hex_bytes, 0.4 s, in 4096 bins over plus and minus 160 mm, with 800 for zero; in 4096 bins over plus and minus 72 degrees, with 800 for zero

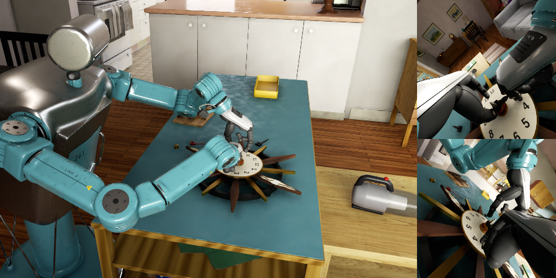R 83 598 934, 13 94 30, 36 -33 88, 0, tips 21 44 80, 17 50 125, 6 43 74. L 104 555 993, 0 100 1, -99 0 14, 16, tips 15 -25 124, 15 -69 125, 7 -43 74. Base. Camera 655, 1 47 88, 100 -1 0

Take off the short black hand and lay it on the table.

800800800800800800FFF80080080080080080080080080080B8018E780380E800DCD7FD7D6800801823800800800800800800800
